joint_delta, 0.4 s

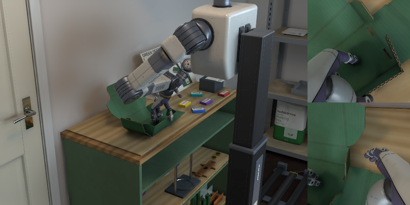R joints -2 42 -20 104 65 -56 33, 414 -179 92, -31 65 -69, 93 6 -36, 96, tips 15 -32 111, 21 125 111, 4 126 112, -12 126 109, -30 122 88. L joints 46 15 -97 102 28 -84 95, 340 -40 47, -34 -1 -94, -94 -1 34, 75, tips 19 -19 124, 23 -106 124, 8 -111 124, -10 -40 66, -21 -39 60. Torso joints 888. Base. Camera -677 1542 903, 52 -76 -38, -82 -57 0

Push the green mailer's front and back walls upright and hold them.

R481520520511538506484500t500500500i500500500m500500500r500500500l500500499 L499497501498498495504497t500496500i500499500m499499501r500500499l500500500 B500500500
